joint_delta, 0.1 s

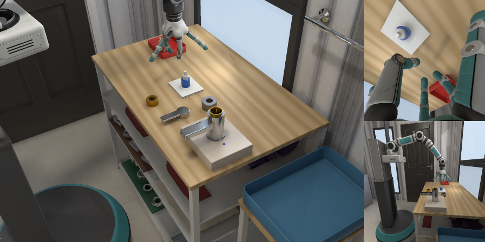R joints 2 66 76 1 36 -72, 683 -15 114, 2 1 -100, 35 94 2, 41, tips 0 -29 146, 113 -37 129, 17 23 146, -17 23 146, -113 -36 129. Torso joints 851. Base. Camera -138 -1143 937, 45 61 -65, 78 -62 -4

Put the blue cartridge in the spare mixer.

R546489528492490460501t500499500i499501500m499499500r500500500l500500500
